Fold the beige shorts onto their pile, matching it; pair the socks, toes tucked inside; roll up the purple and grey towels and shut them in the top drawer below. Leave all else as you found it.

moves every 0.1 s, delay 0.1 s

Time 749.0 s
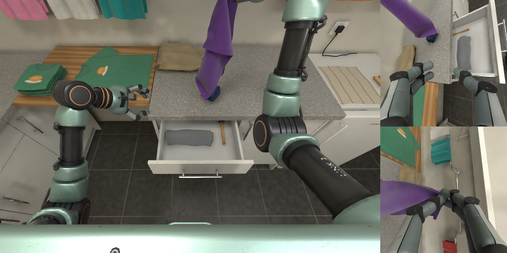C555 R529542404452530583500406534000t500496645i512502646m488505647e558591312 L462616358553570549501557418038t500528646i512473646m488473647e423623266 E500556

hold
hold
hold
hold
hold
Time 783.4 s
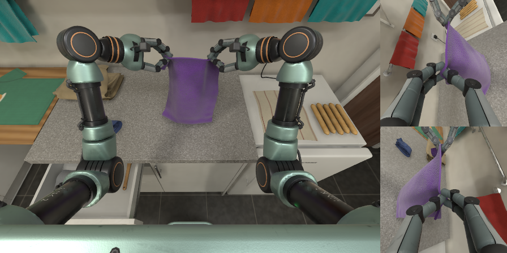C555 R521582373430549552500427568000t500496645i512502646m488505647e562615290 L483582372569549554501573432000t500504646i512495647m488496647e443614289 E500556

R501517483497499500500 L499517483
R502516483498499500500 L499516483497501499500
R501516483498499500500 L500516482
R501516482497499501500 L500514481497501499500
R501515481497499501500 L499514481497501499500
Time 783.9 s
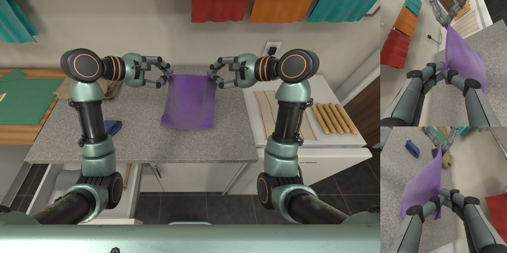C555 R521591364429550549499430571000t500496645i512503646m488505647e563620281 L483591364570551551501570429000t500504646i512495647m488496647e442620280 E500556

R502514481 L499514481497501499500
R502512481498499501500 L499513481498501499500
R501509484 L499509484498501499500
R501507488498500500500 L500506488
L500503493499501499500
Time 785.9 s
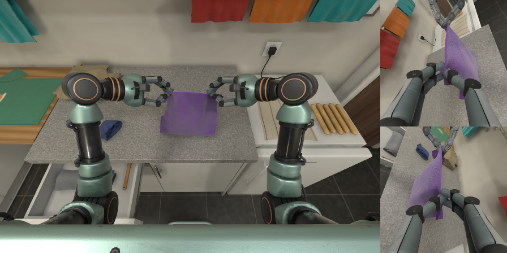C555 R521598355428552546499433574000t500496645i512503646m488505647e565624272 L483598355572552547500567426000t500504646i512495647m488496647e440624271 E500556

hold
R501498496500499501500 L499498496
R501496492 L499496492500501499500
R502495487500498502500 L500494487500502498500
R502493485500498502500 L499492484500502497500
R502492484500498502500 L499491484500502497500
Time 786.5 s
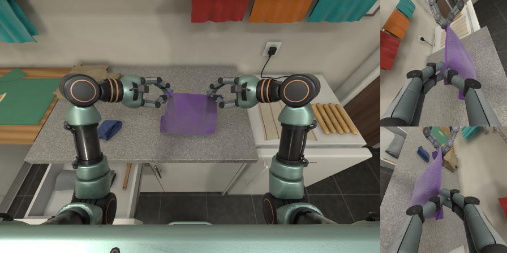C555 R521596351426550544499433574000t500496645i512503646m488505647e568625270 L483596351573550546500567426000t500504646i512495647m488496647e437625269 E500556

R501491484500498502500 L499491484500503497500
R501490485500497503500 L499490485500503497500
R501489487500497503500 L499489486500503497500
R502488488500498503500 L499487487500503497500
R502486488501498502500 L499486488500503497500
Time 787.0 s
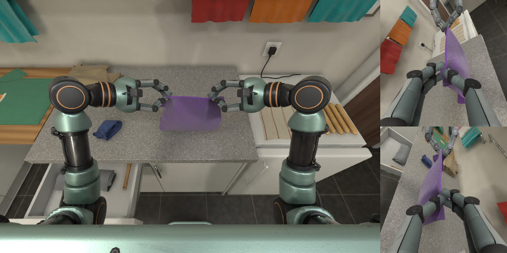C555 R521591344421546541499433574000t500496645i512502646m488505647e575624269 L483591344577547543500568426000t500504646i512495647m488496647e430624268 E500556

R502485489501498502500 L499485489500502497500
R501485491501498502500 L499485491501502497500
R501487493501498502500 L499487493
R501491495 L499490496
R502495498 L499494498500501499500
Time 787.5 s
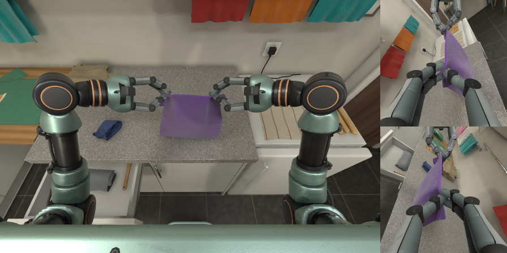C555 R521585340419543540499432573000t500496645i512502646m488505647e580623271 L483585340580544541501568427000t500504646i512495647m488496647e425623270 E500556

hold
hold
hold
hold
hold
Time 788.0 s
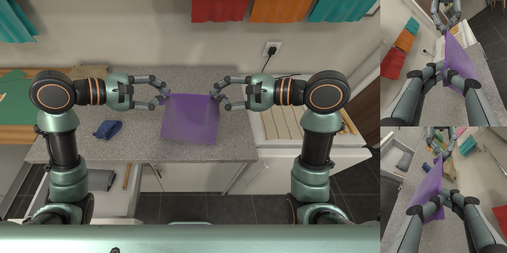C555 R521584340419543539499432573000t500496645i512502646m488505647e580623271 L483584340580543541501568427000t500504646i512495648m488496647e425622270 E500556

hold
hold
hold
hold
hold
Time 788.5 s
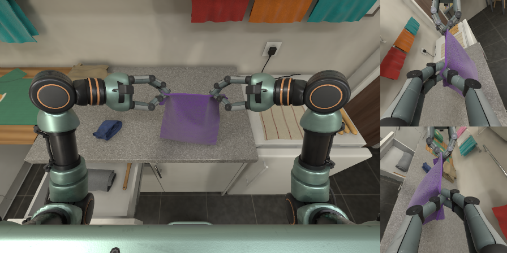C555 R521584340419543539499432573000t500496645i512502646m488505647e580623271 L483584340580543541501568427000t500504646i512495648m488496647e425622270 E500556

hold
hold
hold
hold
hold
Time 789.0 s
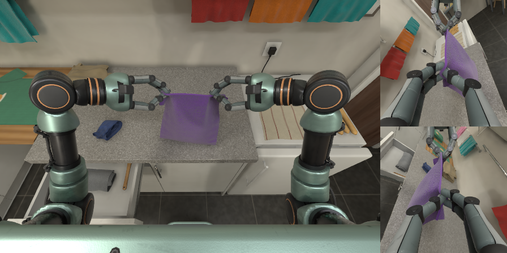C555 R521584340419543539499432573000t500496645i512502646m488505647e580623271 L483584340580543541501568427000t500504646i512495648m488496647e425622270 E500556

R501496502 L499498501500500500500
R501492506500501499500 L499497504500499501500
R501491512500501498500 L499497509
R501492516500502498500 L499498514500498502500
R501495519501503497500 L499500516500497503500
R501498520501503497500 L500500517500497503500
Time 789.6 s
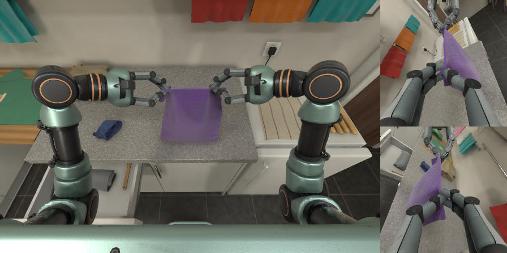C555 R521581346421545541499432573000t500496645i512502646m488505647e574620279 L483584345578545543501569427000t500504646i512495648m488496647e430622275 E500556

R501500519501503497500 L500501517501497503500
R502501519501504496500 L500501517501497503500
R501502520501504496500 L500502518501497503500
R501503520501504496500 L499504518501497503500
R501506518501503497500 L499508517501497503500
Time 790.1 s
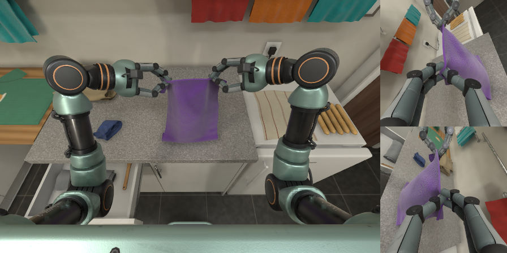C555 R521582356426549546499431572000t500496645i512502646m488506647e566618284 L483585354573549548501569428000t500504646i512495648m488496647e438620279 E500556

R501510517501503497500 L500510516501496503500
R501512515502503497500 L500512515501497503500
R501512514502503497500 L500512514501497503500
R501513514501503496500 L500513514501497503500
R500513514501504496500 L500513514501497503500
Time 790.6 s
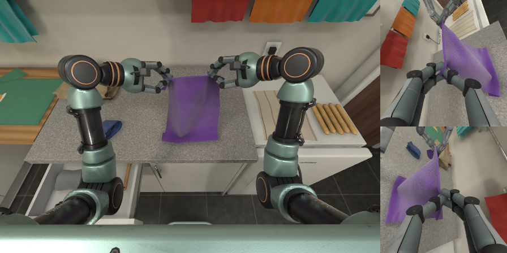C555 R521588365431552550499429571000t500497645i512503646m488506647e561618284 L483591363568552552501571429000t500504646i512495648m488496647e445620280 E500556

R500514515501504497500 L500513514501497503500
R500514514501503497500 L500514514501497503500
R501514513501503497500 L500514513501497503500
R501514512501503497500 L500514512501497503500
R501511510501503497500 L500510509501497502500
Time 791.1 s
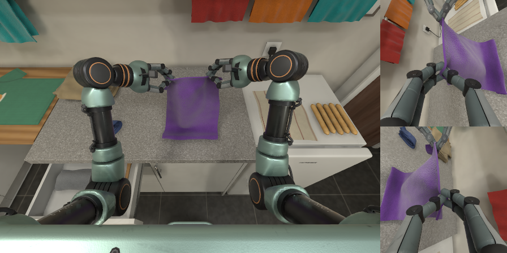C555 R521596373436554555499429570000t500497645i512503647m488506647e556619283 L483599370562554556500572430000t500504646i512495648m488496647e449620279 E500556

R500507506 L500507506
R500503502 L500503503500499501500
L500501500
hold
hold
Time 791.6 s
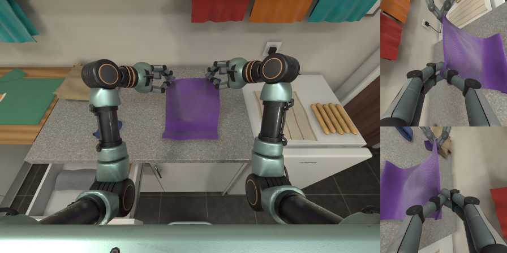C555 R521599376439555556499428570000t500497645i512503647m488506647e555619283 L483602373560556558500572430000t500504646i512495648m488496647e451620279 E500556

hold
hold
hold
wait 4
R500503503500501499500 L499503502
R500508507 L499508507500499501500
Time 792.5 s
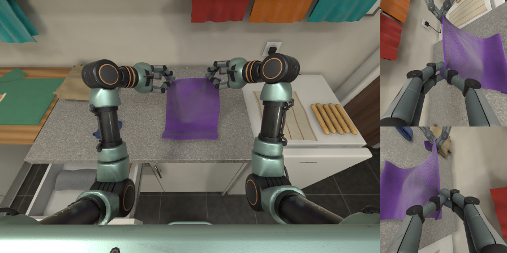C555 R521599376439555557499428570000t500497645i512503647m488506647e555619283 L483602373560556558500572430000t500504646i512495648m488496647e451620279 E500556

R500514512500502498500 L500513512500498502500
R501517515500502498500 L500516515500498502500
R501518516501503498500 L500517516500498502500
R501518516501503497500 L499517517501497502500
R500519516 L500517516501497502500
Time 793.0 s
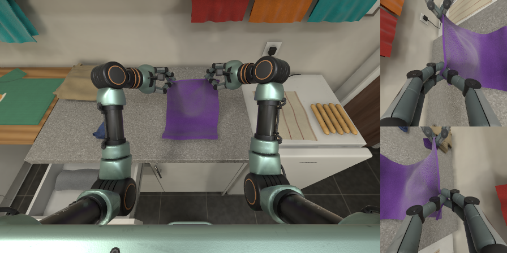C555 R521607383443557559500428569000t500497645i512503647m488506647e553618283 L483610381556558559501572430000t500504646i512495648m488497647e452620280 E500556

R500517516500502498500 L500517515500498502500
R500519516500503498500 L500517516500498503500
R500519516500503497500 L500518517501498502500
R500518516 L500518516501498502500
R500517516500501499500 L499517516500498501500
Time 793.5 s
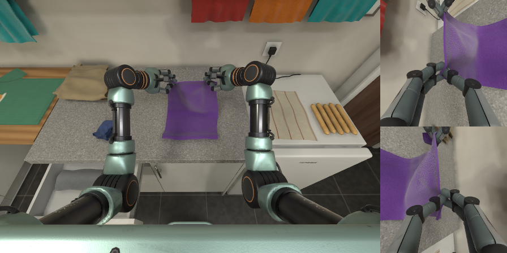C555 R520618393448560561499428570000t500497645i512503647m488506647e552617285 L483620390552559562500572431000t500504646i512495648m488497647e453618282 E500556

R501518516500501499500 L500516516
R501519516 L500517516500499501500
R500518516500501499500 L500518516
R500518516 L499518516500499501500
R500517516500501499500 L499517516499499501500
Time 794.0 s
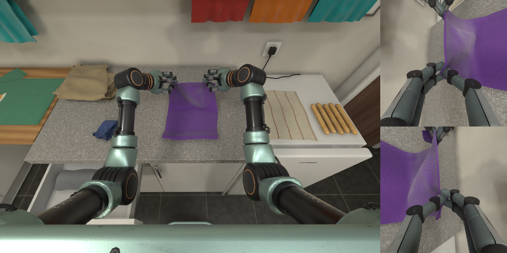C555 R520628402449561561499429570000t500497645i512503647m488506647e553614290 L483630399550560562501571430000t500504646i512495648m488497647e452615287 E500556

R501518516499501499500 L499517516
R501518516 L500517516500499501500
R501518516500501499500 L500517516500499501500
R500518516 L500517516
R500518516500501499500 L499518516500499501500
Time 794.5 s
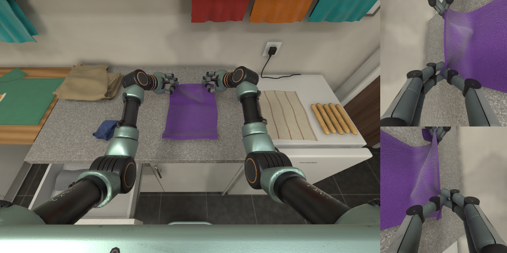C555 R520638411450562561499429571000t500497645i512503647m488506647e554608297 L483640409548562562501571429000t500504646i512495648m488497647e451610293 E500556

R500519516 L499518516
R500518516499501499500 L500517516499499501500
R500517515 L500517515
R500516514 L500516514
R500514511 L500513511
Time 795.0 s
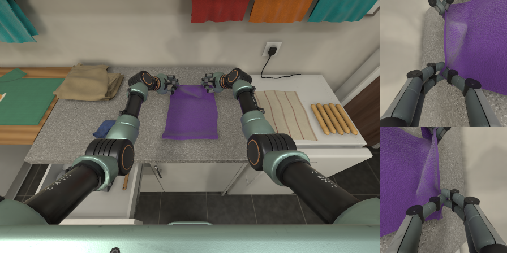C555 R520649420451563561499430572000t500497645i512503647m488506647e555596307 L483650418547563562501570428000t500504646i512495648m488497647e450600303 E500556

R501509507500501499500 L500508507
R502504501e500463519 L499504502
R502500496499501499500e500480510
hold
hold
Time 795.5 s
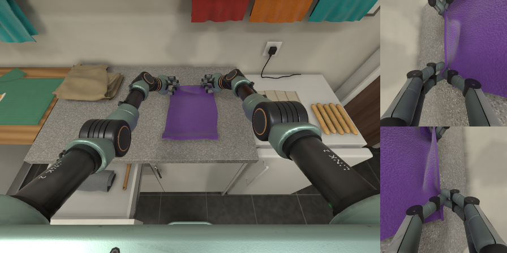C555 R520653424453564561499431572000t500497645i512503647m488506647e555582315 L483654421547563562501570428000t500504646i512495647m488497647e450593308 E500556

L500497497
hold
hold
R500497496501500500500t500523484i500483489m500482489e500512494 L499497496t500476484i500519488m500519489
R500496494t500502495i500501496m500499496 L499496495t500497494i500501495m500500496
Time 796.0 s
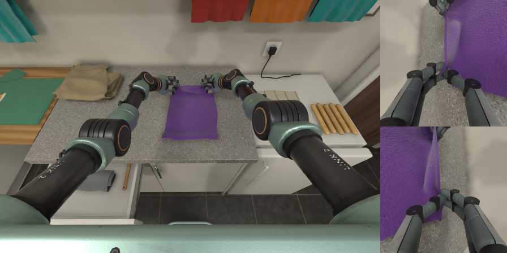C555 R520653424453564561499431572000t500497645i512503647m488506647e555584314 L483654421547563562501570428000t500504646i512495647m488497647e450593308 E500556

R500495490501500501500t500481500i500519500m500516500 L500494493t500517499i500483499m500482500
R501492488t500476501i500523501m500520501 L500492491t500523501i500479500m500477501
R501492487499500500500t500475502i500522501m500520501 L500491491499500500500t500524501i500479500m500477501
R499491489498500500500t500489500i500511500m500510500 L500491491498500500500t500512500i500490500m500489500
R498491491t500497500i500503500m500503500 L501490492498500500500t500503500i500497500m500497500
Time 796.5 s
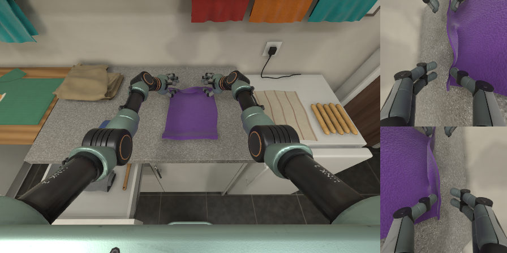C555 R521651420453564561499431572036t500472645i512526647m488525646e555599306 L482651419547564561501569428036t500528645i512474646m488474647e450600304 E500556

R499491491498500500500t500502500i500499500 L501491492498500500500
R500491491498500500500 L500491492498500500500
R500491491497500500500 L500490492498500500500t500499500i500501500
R500491491497500500500 L500490491497500500500
R500491491497500500500 L500491492496500500500
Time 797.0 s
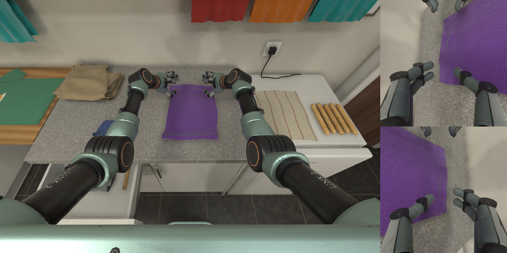C555 R521647416453566558500434575036t500473645i512526646m488527647e554603302 L482647415546566559501566425037t500528645i512473646m488473647e451603301 E500556

R501492491497500500500 L499491492497500500500
R501491491497500500500 L499491493497500500500
R500491491497500500500 L500492492497500500500
R500491491497499500500 L500491492497500500500
R500491492497500500500 L499491492497500500500
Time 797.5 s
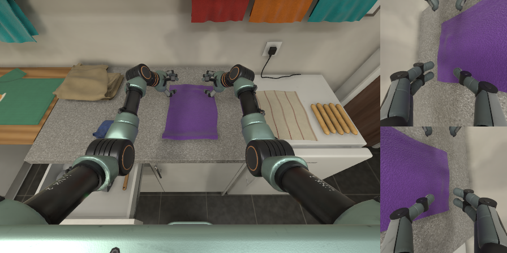C555 R521643412453569554499438578036t500473645i512526646m488527647e554605300 L482643412546570555501562421037t500528645i512474646m488474647e451604299 E500556

R501491492498500500500 L499491492498500500500
R500493493498500501500 L499493493498500500500
R501495494 L500494494
R501496496499500500500
hold
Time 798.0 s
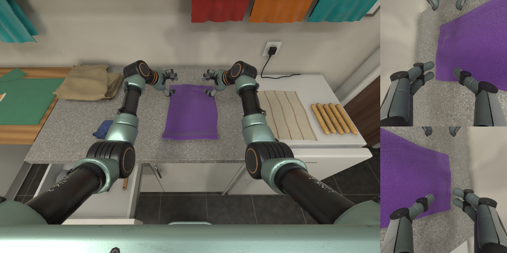C555 R521640409452571552500441581036t500473645i512526646m488526647e554606299 L482640409546571553501559419037t500528645i512474646m488474647e451605299 E500556

hold
hold
R500499492499500500500 L500498492498500500500
R500499484497500500500 L500498484497500500500
R500499475495500500500 L500499475495500500500
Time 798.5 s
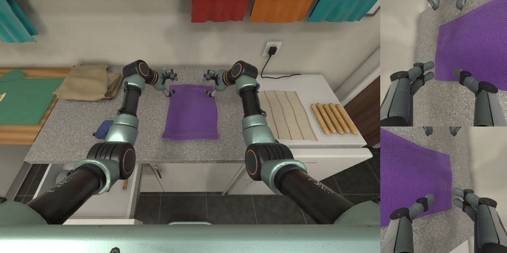C555 R521640406453572550500443582036t500473645i512526646m488526647e554607297 L482640406546573551501557418037t500528645i512474646m488474647e452607297 E500556

R500498471494500500500 L500499470494500500500
R501499469494500500500 L500499468494500500500
R501500468494500500500 L500500468494500500500
R501501469493499500500 L500501469493500500500
R500501469493499500500 L500501470493500500500
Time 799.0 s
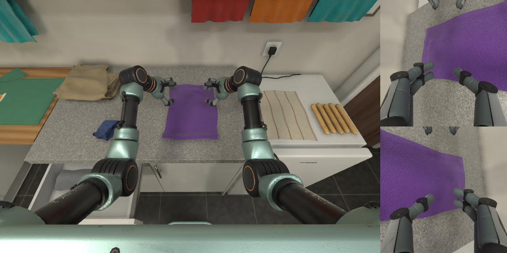C555 R522640391453578542500452588036t500473645i512526646m488526647e553615289 L482640391546578543501548412037t500528645i512474646m488474647e453614288 E500556

R500501469493500500500 L500501469493501500500
R500502468493500500500 L500501468493501500500
R501502468494500500500 L500502468494500500500
R501503469495500500500 L500503469495500500500
R500504469496499500500 L500504469496500500500
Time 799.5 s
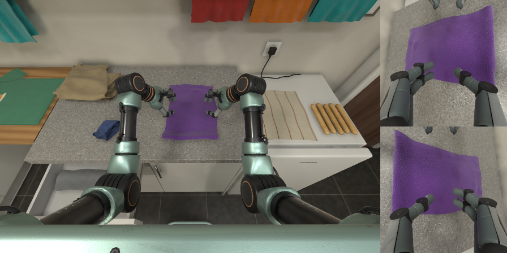C555 R522642375453582533500462592036t500473645i512526646m488526647e551620280 L482642375546582534501538407037t500528645i512474646m488474647e455620279 E500556

R500506469496499501500 L500506470496501500500
R501507470495499502500 L500507470495501499500
R501508470495499502500 L500508470495501498500
R501509471494498502500 L500509471494501497500
R500512472494498502500 L500511472494501498500
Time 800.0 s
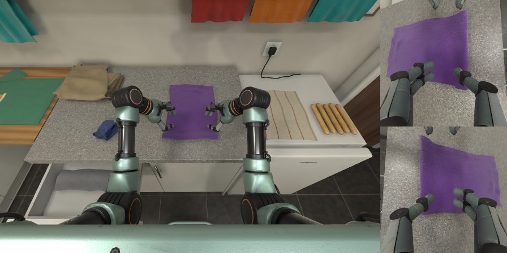C555 R523646359450583525499470595036t500473645i512526646m488526647e551625269 L482646359549583527501530405037t500528645i512474646m488474647e456624269 E500556

R500517476496499502500 L500516476495501499500
R500520480497500501500 L501520481
R500518487 L500519487
R500514493 L500515493
R500508497 L500508497
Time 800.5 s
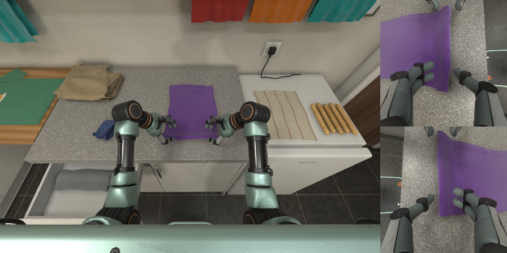C555 R523655351449583521498475597036t500473645i512526646m488526647e552627262 L482655351550584522500526403037t500528645i512474646m488474647e456627261 E500556

L500502499
hold
R500499499
hold
R500502498 L500501498
R500505498 L500504497
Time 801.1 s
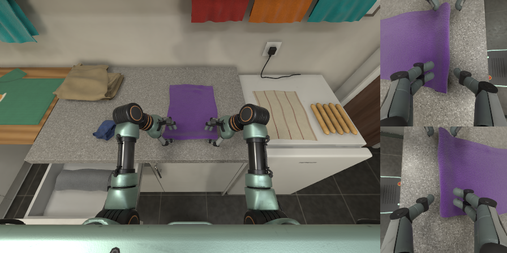C555 R523656351449583521499474597036t500473645i512526646m488526647e552627261 L482656351550584522500526403037t500528645i512474646m488474647e456627260 E500556

R500508497 L500508496
R500509497 L500510496
R500511497500501499500 L500512496
R500511498 L500511498
R499509499 L499508499500499501500
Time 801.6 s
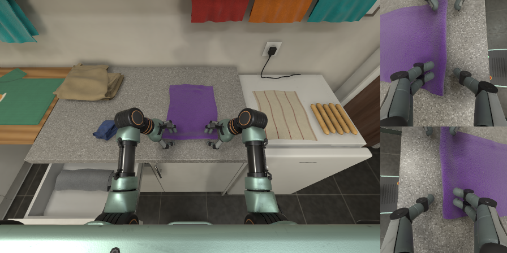C555 R523662350449584521499475597036t500473645i512526646m488526647e552628259 L483661349550584522500526403037t500528645i512474646m488474647e455627258 E500556

R500505500 L499505499
R500502499 L500503499
hold
hold
hold
R500500500502500500500t500504500i500495500m500495500 L500499499502500500500t500496500i500504500m500505500
